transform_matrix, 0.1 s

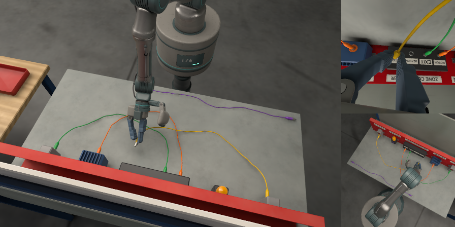R 592 -290 971, 75 -18 -63, 38 90 19, 13. Base. Camera 1013 -211 1917, -50 7 -86, 10 100 2
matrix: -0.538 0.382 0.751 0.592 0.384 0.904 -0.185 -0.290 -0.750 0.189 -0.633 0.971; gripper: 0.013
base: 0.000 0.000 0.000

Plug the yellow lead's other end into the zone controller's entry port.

matrix: -0.574 0.291 0.765 0.630 0.330 0.938 -0.109 -0.296 -0.749 0.190 -0.634 0.971; gripper: 0.000
